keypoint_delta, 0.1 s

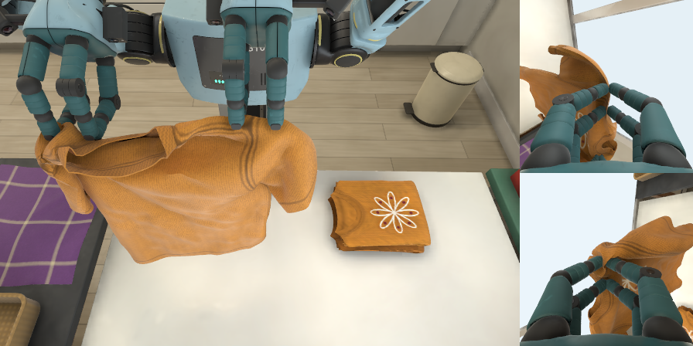R -195 258 222, -2 58 -82, 1 82 58, 0, tips 19 -10 129, 19 6 127, -19 5 128, -19 -5 128. L -6 238 218, -2 57 -82, -2 -82 -57, 0, tips 19 10 129, 19 -5 127, -19 -7 128, -19 8 129. Base. Camera 749, -1 84 54, 100 1 0

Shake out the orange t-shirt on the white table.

R500500500t500519490i500476486m500476485r500524485 Lt500483491i500524484m500526483r500473483 B500500500
